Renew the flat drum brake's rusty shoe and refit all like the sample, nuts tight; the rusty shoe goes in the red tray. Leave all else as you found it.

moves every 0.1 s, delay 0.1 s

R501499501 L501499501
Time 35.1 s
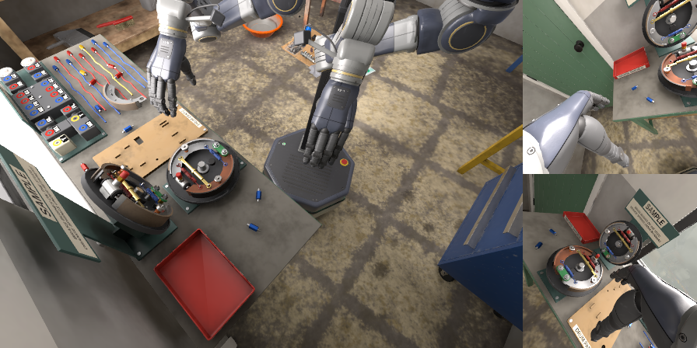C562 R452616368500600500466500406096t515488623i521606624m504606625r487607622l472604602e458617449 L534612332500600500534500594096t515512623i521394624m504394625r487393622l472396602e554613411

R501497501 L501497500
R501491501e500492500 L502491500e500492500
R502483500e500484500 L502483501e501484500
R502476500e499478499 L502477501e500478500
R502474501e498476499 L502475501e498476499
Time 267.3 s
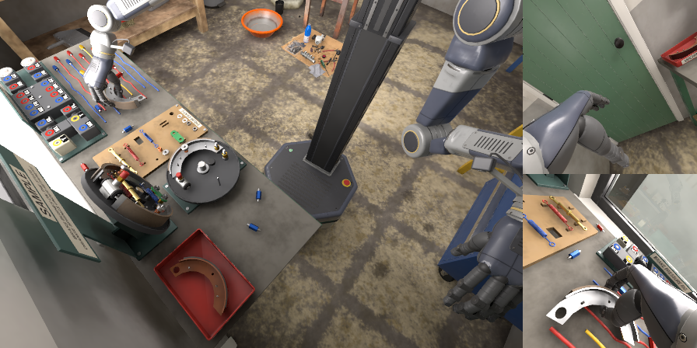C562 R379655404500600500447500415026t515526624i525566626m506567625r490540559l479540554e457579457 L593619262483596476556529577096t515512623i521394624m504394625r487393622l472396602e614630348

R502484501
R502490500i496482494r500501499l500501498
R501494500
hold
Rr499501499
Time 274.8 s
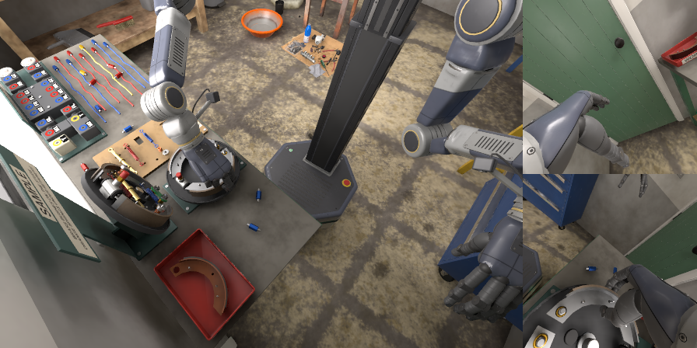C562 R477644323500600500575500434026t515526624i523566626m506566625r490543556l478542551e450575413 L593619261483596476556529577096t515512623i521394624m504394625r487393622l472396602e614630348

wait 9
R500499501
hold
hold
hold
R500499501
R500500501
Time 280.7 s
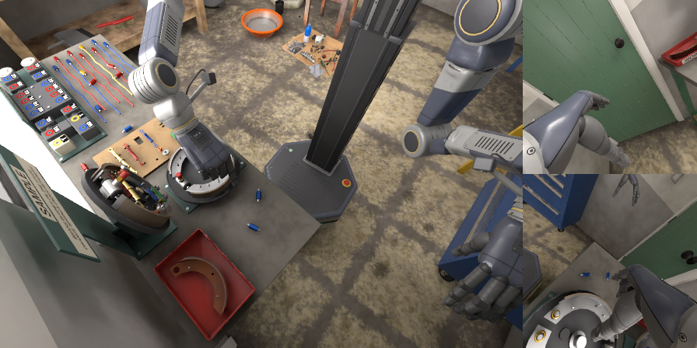C562 R477631323500600500575500433071t515488623i515603624m506543574r490540566l479539559e448567414 L593619261483596476556529577096t515512623i521394624m504394625r487393622l472396602e614630348

R490494507500508500500t500516497i500488501
R491497507500513500500t500512491i500493499e498493514
R487499510500516500500t501512484i500493490e498491517
R483499512500517500500t501510486i500491485e499492521
R481500514499518500500t501511491i501490483e499492522 Le500500499
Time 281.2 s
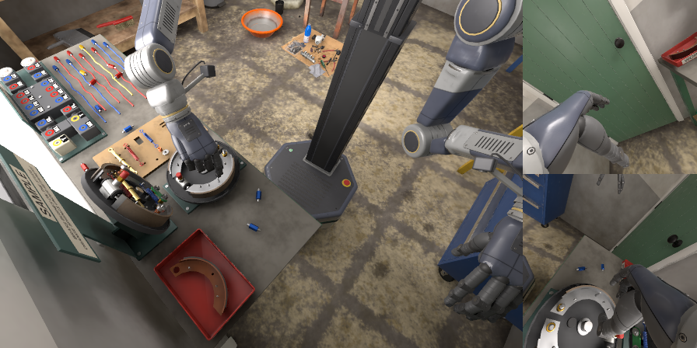C562 R470630327500600500559500419036t516513612i515585621m506543574r490540566l479539559e447564421 L593619261483596476556530577096t515512623i521394624m504394625r487393622l472396602e614630348

R481500514499518500500t501511497i501490490
R481500514500518500500t501512499i501489496
R480499513500518500500i501490499
R481500513500518500500t499499499i500498499
R481499513500518500500t500502498i501494497m500500498r500500498l500500499e502483513
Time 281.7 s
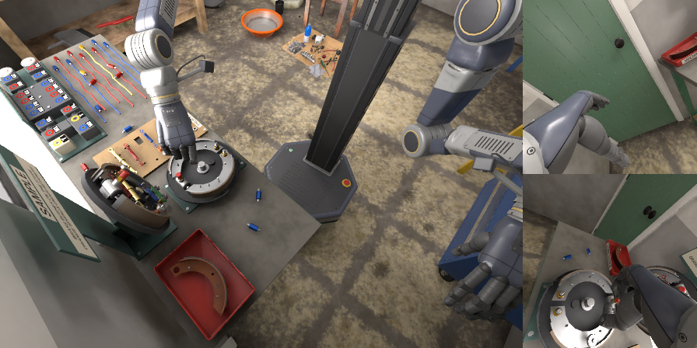C562 R459630334500600499528499404013t517528607i517569608m506543574r490540566l479539559e447559433 L593619262483596476556529577096t515512623i521394624m504394625r487393622l472396602e614630348

R481499514500518500500t500498500i500496500m500501500r500500501l500500501e502479510 Le500500500
R481499514501518500500t501501501m500500501r500500501l500500501e502480508
R481499513501518500500t500500501i500500501m500500501r500500501l500500501e503481506 Le500498501
R481500513500518500500t501508497i501493497m500500498r500500498l500500498e503482505
R481500513500518501500t500502500i500499500m500501500r500500499l501500500e503482503
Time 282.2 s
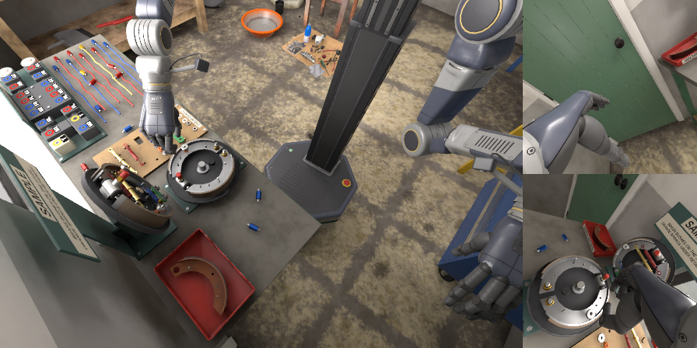C562 R448630341500600500494500400012t517528607i517566607m506543574r490540566l478539560e448549439 L593619262483596476556529577096t515512623i521394624m504394625r487393622l472396602e614630348

R482499513500518501500t501504499i501495499m500500499l501500499e503483500
R484501512500518500500t500498502i500502502m500500501r500500501l500500501e502492501
R485502511500518500500t500498501i500502501e501502505
R487503509500518500500m500500501
R489503508500518500500
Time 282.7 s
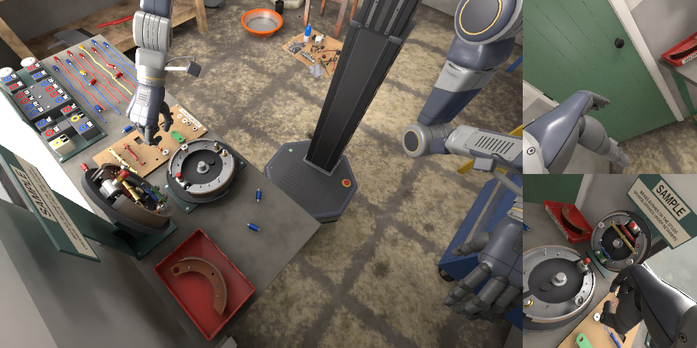C562 R438630347500600500462500408009t518530606i518564608m506544574r490540566l478539560e450543442 L593619262483596476556529577096t515512623i521394624m504394625r487393622l472396602e614630348

R490503507500519500500
R490504507500519500500
R487508509500516500500e499511501
R484515511500513500500e499513501
R483526512500508500500e499520503
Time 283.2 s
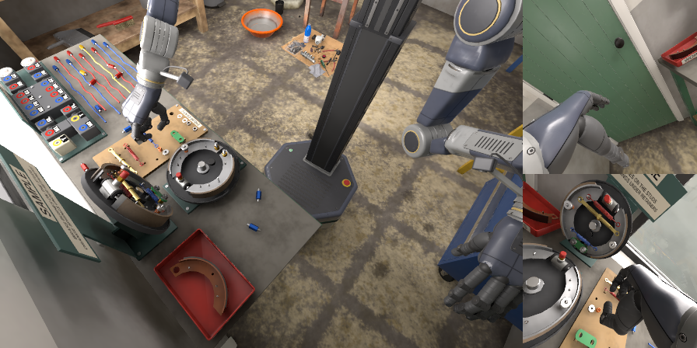C562 R431634352500600500434500425010t518529607i518565608m506544574r490540566l478539560e449549443 L593619262483596476556529577096t515512623i521394624m504394625r487393622l472396602e614630348

R484534512e499524502
R489534508e500523499
R495528504
R500521501
R501514501
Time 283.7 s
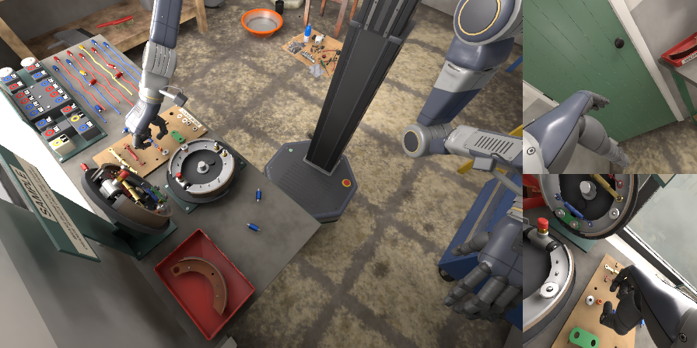C562 R425651356500600500431500428010t518529607i518565608m506544574r490540566l478539560e449560444 L593619262483596476556529577096t515512623i521394624m504394625r487393622l472396602e614630348

R501507501
hold
hold
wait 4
R501506500
R501512500
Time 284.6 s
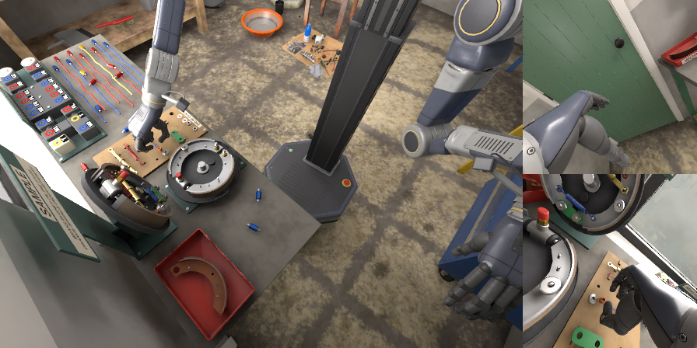C562 R425653356500600500431500428010t518529607i518565608m506544574r490540566l478539560e449564444 L593619262483596476556529577096t515512623i521394624m504394625r487393622l472396602e614630348

R501512500
R500509500
R501506500
R501504501
R501502501
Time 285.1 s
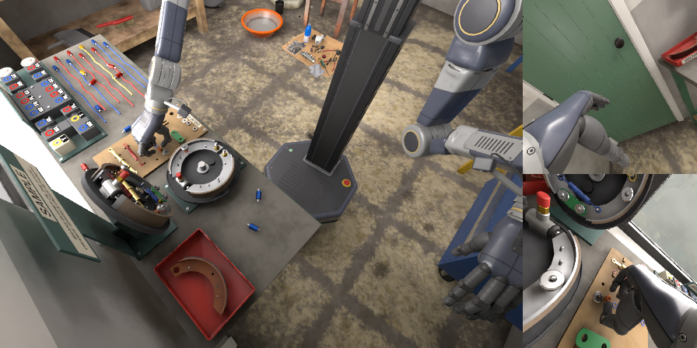C562 R425659355500600500431500428010t518529607i518565608m506544574r490540566l478539560e450569443 L593619262483596476556529577096t515512623i521394624m504394625r487393622l472396602e614630348

R501501501
Re499498497
hold
hold
Rt500504500i500496500
